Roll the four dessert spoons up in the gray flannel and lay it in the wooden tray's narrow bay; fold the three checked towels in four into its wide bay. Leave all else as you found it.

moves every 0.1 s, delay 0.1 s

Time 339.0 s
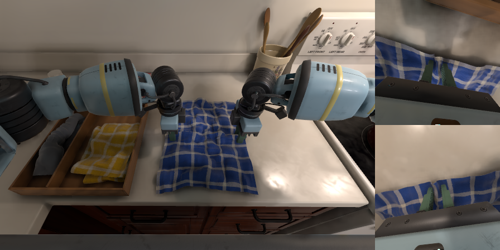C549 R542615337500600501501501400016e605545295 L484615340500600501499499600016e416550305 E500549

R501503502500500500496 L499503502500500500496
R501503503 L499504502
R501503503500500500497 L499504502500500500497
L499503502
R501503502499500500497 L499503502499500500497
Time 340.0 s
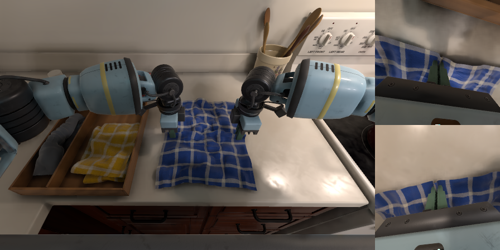C549 R542615339500600500501500400003e604545295 L484615341500600500499500600003e417550305 E500549

L499504501
hold
hold
R501497501 L499497501
R501488501500501500500 L499489501
R501477502501501500500 L499477502501500500500
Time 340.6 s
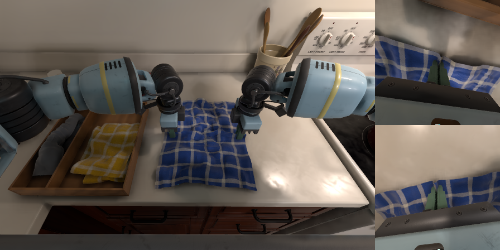C549 R542613339500600500501500400003e604544295 L483613341500600500499500600003e416550305 E500549

R500470502502501500500 L499470501502501501500
R500468503503500500500 L499468502503501501500
R501469505504500500500 L500469504504500500500
R500469507505500500500 L500468505504500500500
R500469507504500500500 L499468505504500500500
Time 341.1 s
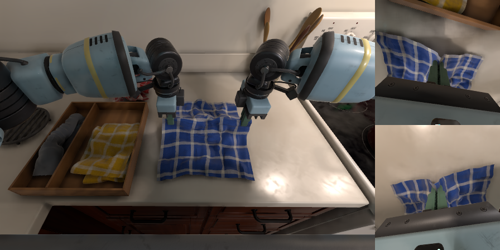C549 R543597341500600506500506400003e606538294 L483597343500600506500494600003e415542305 E500549

R500469506504500500500 L499469504504500500500
R500468506505500500500 L499469504505500500500
R500468506505500500500e500482497 L499469505505500500500
R500468506504500500500 L500469505504500500500
R500469506504500500500 L500469504504500500500
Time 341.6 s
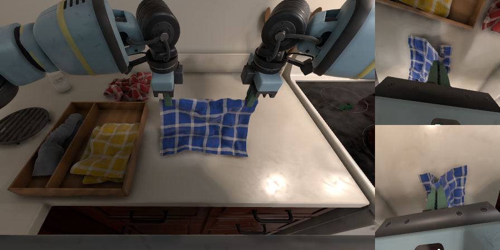C549 R543577344500599515500515401003e606527292 L483577345500599515500485599003e414530303 E500549

R500468507505500500500 L500468505505500500500
R501469506505500500500 L499468505505500500500
R500470505504500500500 L499470504504500500500
R500475505503500500500 L500475504503500500500e502484496
R500483504503500499500 L500482503503500500500
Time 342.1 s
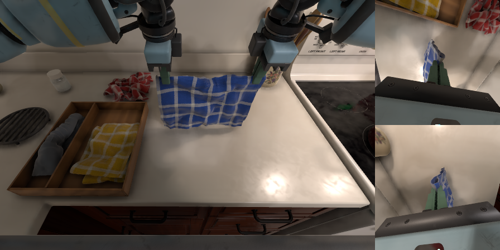C549 R543560348500597523500523403003e605520291 L483560348500597523500477597003e415521302 E500549

R500491502 L500491501
hold
hold
hold
hold
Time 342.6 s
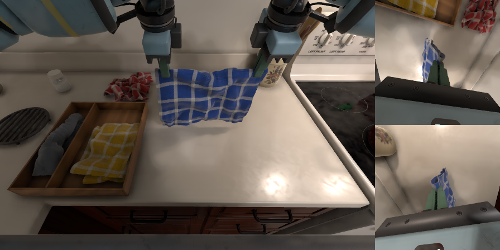C549 R543558348500597525500525403003e604519290 L483558348500597524500476597003e415520301 E500549

hold
hold
R501506500 L499507500
R501513499 L499513499
R502520498 L498520498
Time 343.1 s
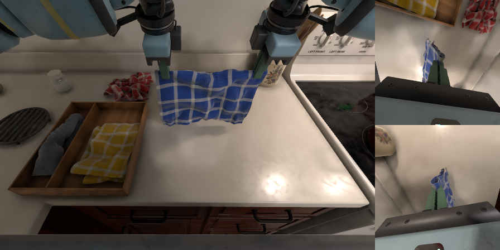C549 R543561348500597525500525403003e605521291 L482561348500597524500476597003e414522301 E500549

R502524496 L498524496
R501525491499500501500 L498525492499500500500
R501522487498500500500 L499522487498500500500
R501520483497500500500 L499520483497500500500
R500520480497500500500e507505496 L499520480497500500500
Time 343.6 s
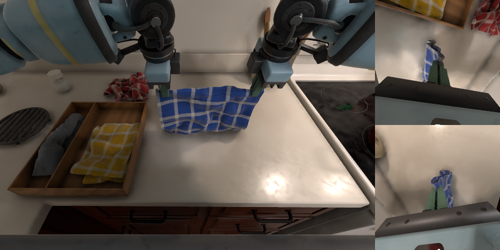C549 R544572343500597523500523403003e608525290 L482572343500597522500478597003e411527302 E500549

R500519480497500500500e507505496 L500520480497500500500
R500519479496500500500e507505496 L500520480497500500500
R500520480496500500500e506507497 L500519480496500500500
R500519480497500500500 L500518480496500500500
R501520480497500500500 L500519479497500501500
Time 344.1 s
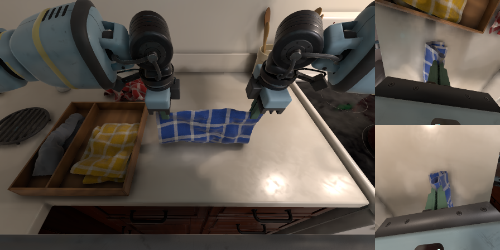C549 R544583332500599517500517401003e612529288 L482583332500599516500484599003e408532302 E500549

R501519480497500500500 L500519480497500501500
R500519480497500500500 L500520480497500500500
R500519480496500500500 L499519480497500500500
R500519480496500500500 L499519480496500500500
R500519480497500500500 L500519480496500500500
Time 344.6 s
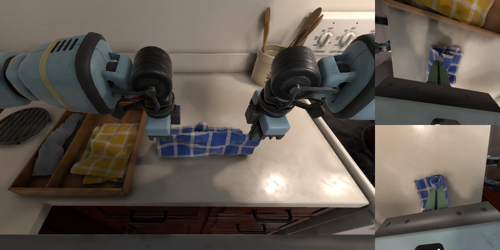C549 R544594321500599511500511401003e615534286 L482594320500599511500489599003e406538302 E500549

R500520480497500500500 L500520480497500500500
R500519480497500500500 L500519480497500500500
R500519479497500500500 L500519479497500500500
R500519480497500500500e502506498 L500519480497500500500e500508500
R501520480496500500500 L500520480497500500500
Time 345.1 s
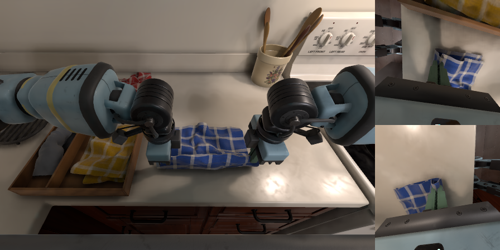C549 R544606308500600504500504400003e617540285 L482606308500600504500496600003e405545302 E500549

R501518481497500500500 L500518480497500500500
R500515484497500500500 L500515484497500500500
R500510489 L500510489498500500500
R500506494 L500505494
L500502498
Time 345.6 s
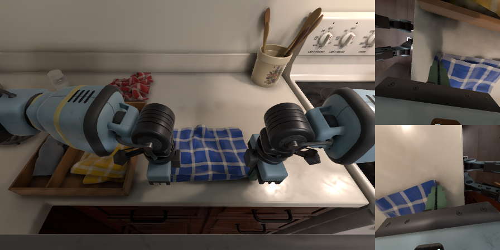C549 R544613301500600501500501400003e618544284 L482613301500600500500500600003e406549302 E500549

hold
hold
R500500499500500500507 L500500499500500500507
R500500497500500500515 L500500497500500500515
R500499496 L500499496
R500497496500500500504 L500498496500500500504
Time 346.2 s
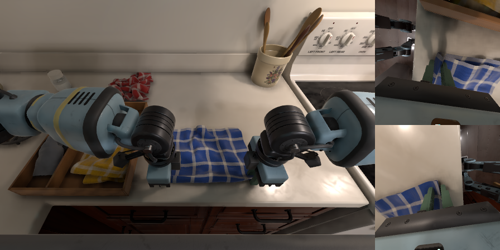C549 R544613300500600500500500400018e618544284 L482613300500600500500500600018e406549302 E500549

R500495496 L500495496
R500493494 L500493494
R500493492 L500493492
R500496491 L500496492
R500501492 L500501492
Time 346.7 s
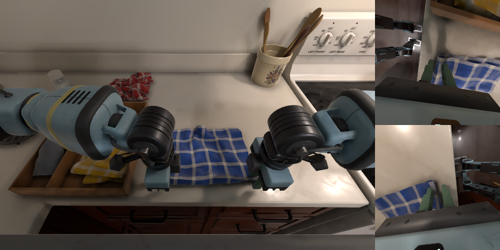C549 R544610296500600501500501400022e619543283 L482610296500600500500500600022e406548302 E500549

R500505493 L500505492
R500508494 L500508494
R500509496 L500509496
R500508498 L500508497
R500506498 L500506498
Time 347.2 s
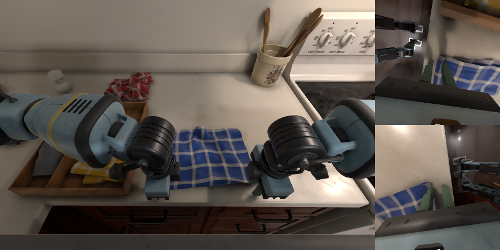C549 R544614293500600500500500400022e619545283 L482614293500600500500500600022e406551302 E500549

R500504499 L500504500
hold
L500503500
R500502500
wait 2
R500493500499499500500 L500493501499499500500
